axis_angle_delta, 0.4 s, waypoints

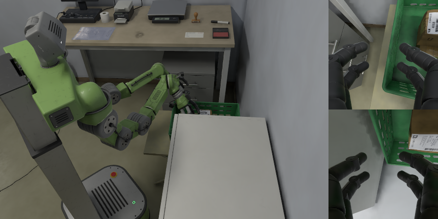R 623 -138 692, 25 -61 -75, 80 57 -20, 50, tips 18 -33 147, 18 33 147, -18 33 147, -18 -33 147. L 745 87 685, 61 -25 -75, -57 -80 -20, 50, tips 18 33 147, 18 -33 147, -18 -33 147, -18 33 147. Camera -95 -912 1746, 40 61 -68, 80 -60 -7

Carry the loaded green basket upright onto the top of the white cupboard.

right position: 0.0 0.1 -3.8; gripper: 5.0; index: 0.0 0.0 0.0; middle: 0.0 0.0 0.0; ring: 0.0 0.0 0.0
left position: 0.0 0.0 -3.9; gripper: 5.0; thumb: 0.0 -0.1 0.0; index: 0.0 0.0 0.0; middle: 0.0 0.0 0.0; ring: 0.0 0.0 0.0
